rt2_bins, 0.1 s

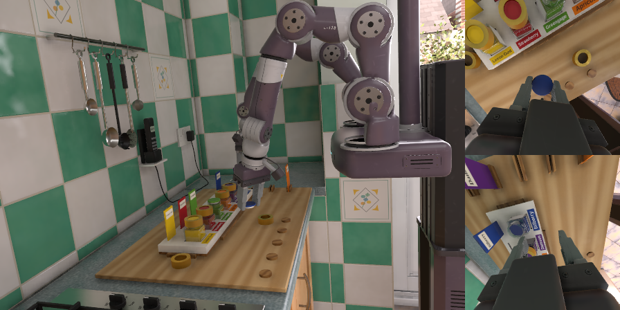R 468 -217 149, 3 1 -100, -100 6 -3, 64. L 384 140 130, 24 -19 -95, -65 -76 -1, 41. Base. Camera 122 1064 443, 30 -94 -18, -95 -29 -10

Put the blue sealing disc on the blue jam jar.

0 118 116 128 127 127 164 81 136 108 128 128 128 128 172 128 128 128
